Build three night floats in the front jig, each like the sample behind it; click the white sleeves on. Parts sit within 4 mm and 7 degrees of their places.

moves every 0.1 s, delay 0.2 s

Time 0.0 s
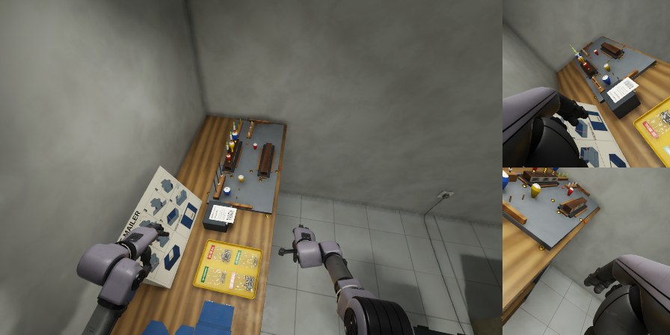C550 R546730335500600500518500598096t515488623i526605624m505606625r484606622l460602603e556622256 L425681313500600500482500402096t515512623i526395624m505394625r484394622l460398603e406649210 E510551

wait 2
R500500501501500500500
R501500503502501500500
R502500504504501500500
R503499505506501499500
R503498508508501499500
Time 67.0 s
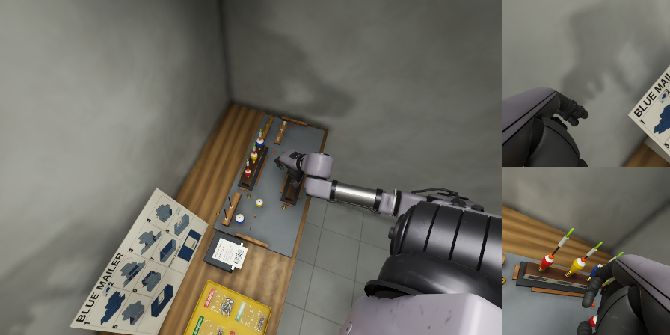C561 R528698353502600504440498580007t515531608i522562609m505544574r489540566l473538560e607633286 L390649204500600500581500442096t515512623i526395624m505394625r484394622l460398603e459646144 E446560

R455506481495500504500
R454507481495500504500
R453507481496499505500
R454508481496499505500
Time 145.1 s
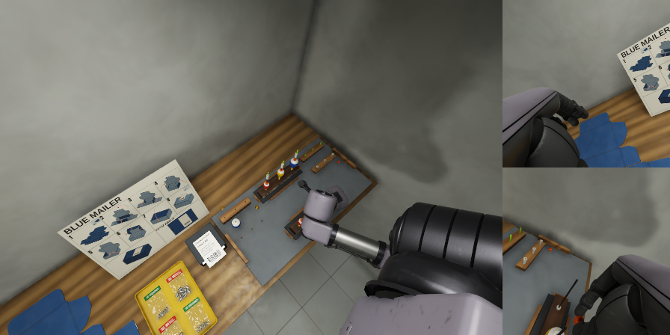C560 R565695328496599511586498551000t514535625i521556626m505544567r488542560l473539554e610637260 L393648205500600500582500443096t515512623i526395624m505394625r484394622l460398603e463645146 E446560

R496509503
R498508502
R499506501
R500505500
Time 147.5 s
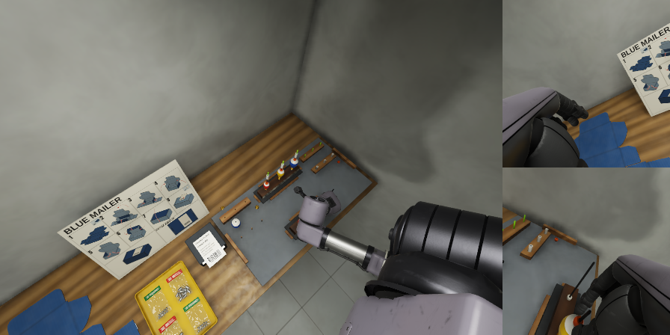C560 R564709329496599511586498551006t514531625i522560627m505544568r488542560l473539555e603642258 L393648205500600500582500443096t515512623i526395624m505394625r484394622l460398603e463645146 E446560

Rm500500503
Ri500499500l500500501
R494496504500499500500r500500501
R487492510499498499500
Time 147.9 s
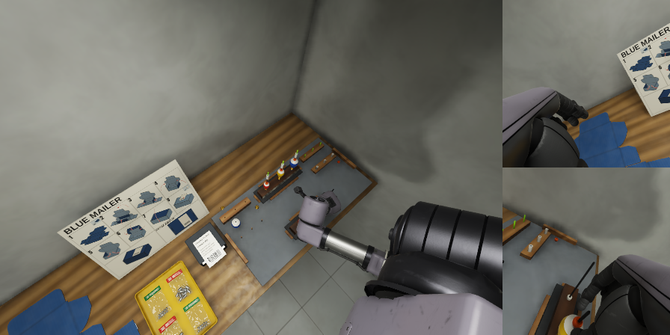C560 R564709329496599511586498551011t515528624i522564626m505544573r489540565l473538559e603642258 L393648205500600500582500443096t515512623i526395624m505394625r484394622l460398603e463645146 E446560

R482491518499497499500
R483492525500496499500
R497493525500496499500
R514494523500496498500
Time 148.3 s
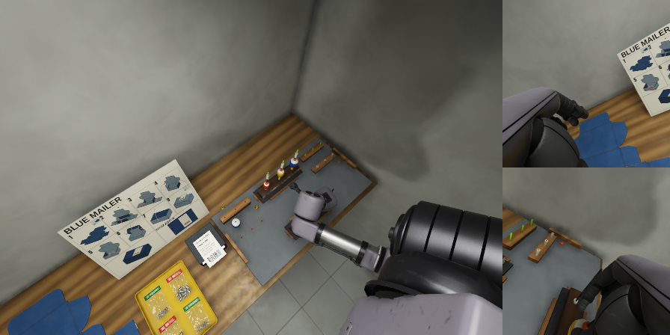C560 R560707333496599510585498553010t515529624i522563626m505544574r489540566l473538559e600644262 L393648205500600500582500443096t515512623i526395624m505394625r484394622l460398603e463645146 E446560

R524496515500496498500
R525498508500496499500
R516500503
hold
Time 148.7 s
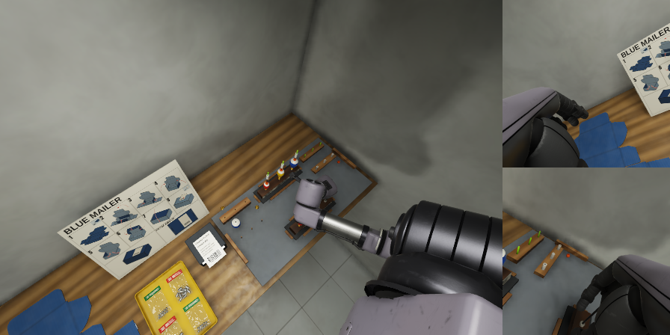C560 R563704343498600510581496558010t515529624i522563626m505544574r489540566l473538559e605640271 L393648205500600500582500443096t515512623i526395624m505394625r484394622l460398603e463645146 E446560

hold
hold
hold
Rt500498501i500504501m500500503
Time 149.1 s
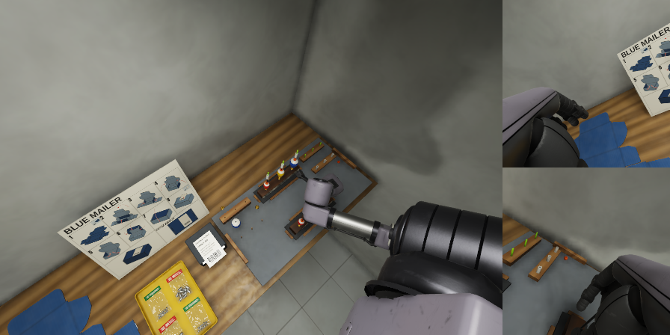C560 R567704344498600509580496560010t515529624i522563626m505544574r489540566l473538559e609637274 L393648205500600500582500443096t515512623i526395624m505394625r484394622l460398603e463645146 E446560

Rt500487503i502517503m500503518
Rt500472502i503530502m500520540
Rt500465498i503532498m500544546
Rt501471496i503526495m500554533
Rm500542513
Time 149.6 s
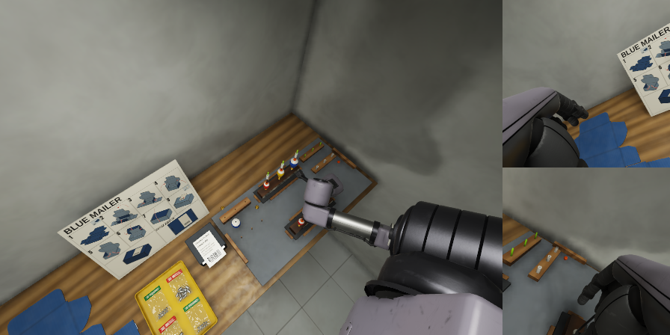C560 R567704344498600509580496560043t515511627i524586629m505551603r489540566l473538559e609637273 L393648205500600500582500443096t515512623i526395624m505394625r484394622l460398603e463645146 E446560

Rm500525501
hold
hold
hold
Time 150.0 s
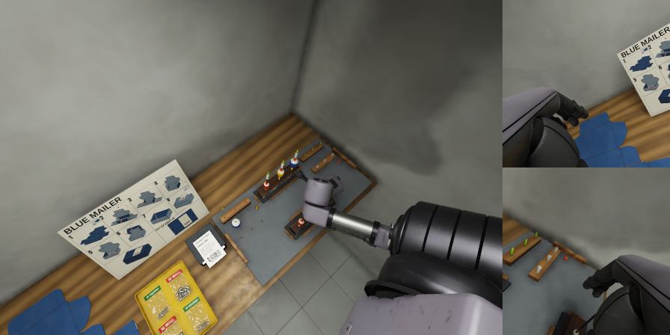C560 R567704344498600509580496560096t515488623i525601626m505601626r489540566l473538559e609637273 L393648205500600500582500443096t515512623i526395624m505394625r484394622l460398603e463645146 E446560

hold
hold
R502498506499498500500t500508502i500501500m500498500
R503496513499497499500t500511502i500497500m500494500
R504498517500497499500t499513501i499494500m500491500
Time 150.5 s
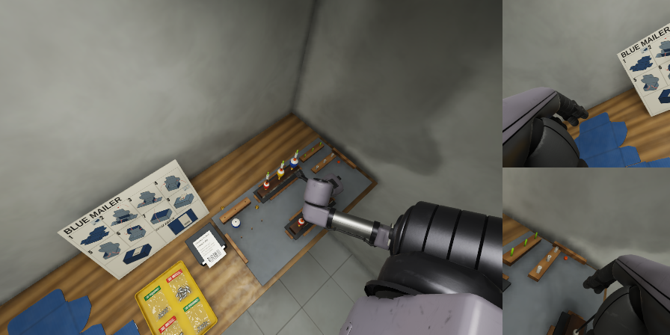C560 R567704344498600509580496560096t515488623i526601626m505606625r489540566l473538559e609637273 L393648205500600500582500443096t515512623i526395624m505394625r484394622l460398603e463645146 E446560

R503502517500496499500t500512500i499491499m500489500
R503505517500496499500t500510499i499491499m500489500
R503506517500496499500t500510500i499490500m500489500
R503507517500496499500t500510500i499490500m500489500
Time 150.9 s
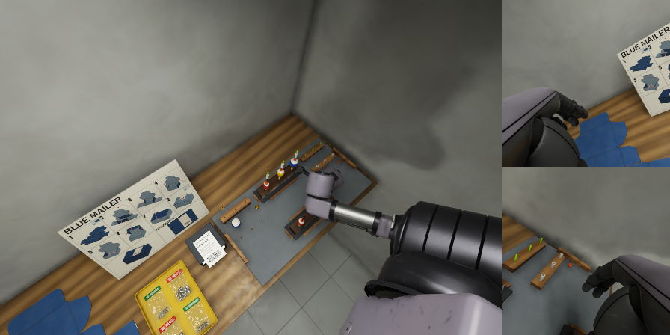C560 R569704351499600508576495564076t515503624i525593626m505596625r489540566l473538559e611634280 L393648205500600500582500443096t515512623i526395624m505394625r484394622l460398603e463645146 E446560

R504508516500497499500t500511500i499489500m500489500
R504508516500497499500t500512500i499489500m500489500
R503508516500496499500t500510500i499489500m500489500
R503508516500496499500t500509500i499489500m500488500
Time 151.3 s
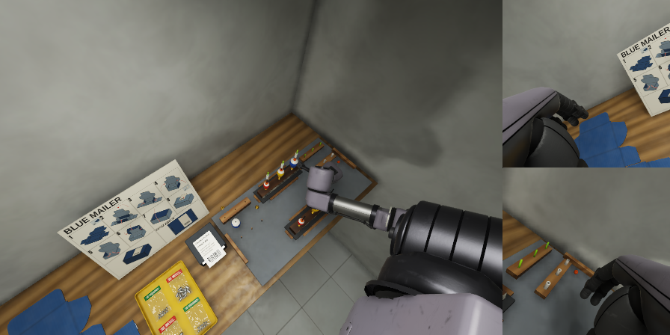C560 R570707358500600508573494568051t515515624i524581625m505582625r489540566l473538559e609634284 L393648205500600500582500443096t515512623i526395624m505394625r484394622l460398603e463645146 E446560

R503509516500496499500t500508500i499489500m500488500
R503509515500497499500t500502500i500495500m500495500
R503509516500497499500t500503500i500496500m500496500
R503509516500496499500
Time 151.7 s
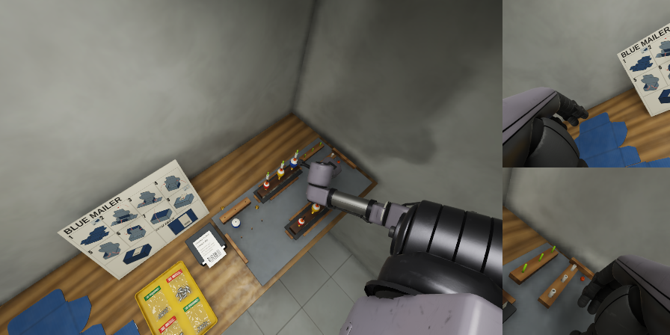C560 R571711365501600508569494572026t515526624i522567626m505568625r489540566l473538559e607635287 L393648205500600500582500443096t515512623i526395624m505394625r484394622l460398603e463645146 E446560

R503509516500496499500t500505499i500497499m500497499r500500498l500500498
R503510515500497498500t500501500i500499500m500499500r500499500l500500501
R503510515500497499500t500502500i500498500m500499500l500499500
R503510514500497499500t500503500i500498500m500498500r500500498l500500499
